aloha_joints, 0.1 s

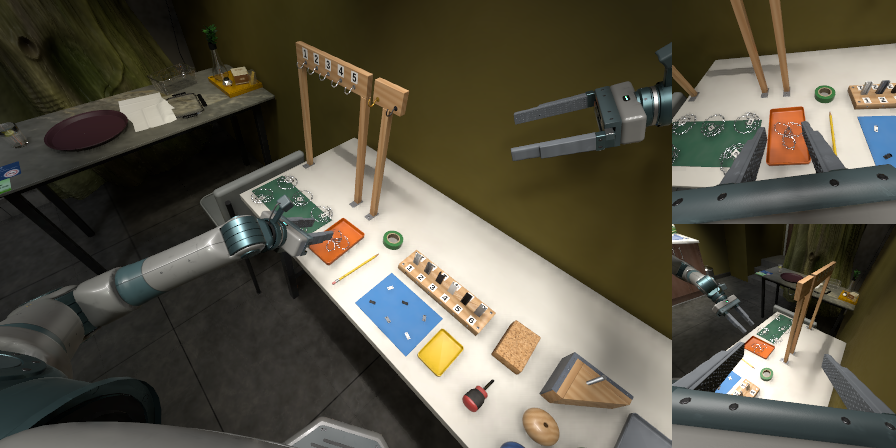R joints 59 36 -24 78 -79 90 -50, 722 -213 407, 15 85 -50, 99 -16 1, 128. L joints 21 46 -43 123 23 -55 -148, 607 185 127, 70 -36 -62, -46 -89 0, 58. Torso joints 812. Camera 131 19 734, 63 16 -76, 24 -97 0
[0.367, 0.806, -0.747, 2.154, 0.409, -0.959, -2.589, 0.45, 1.029, 0.620, -0.412, 1.356, -1.385, 1.566, -0.881, 1.00, 0.812]

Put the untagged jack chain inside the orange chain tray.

[0.381, 0.829, -0.734, 2.197, 0.437, -0.992, -2.578, 0.45, 1.028, 0.620, -0.413, 1.356, -1.385, 1.566, -0.881, 1.00, 0.813]
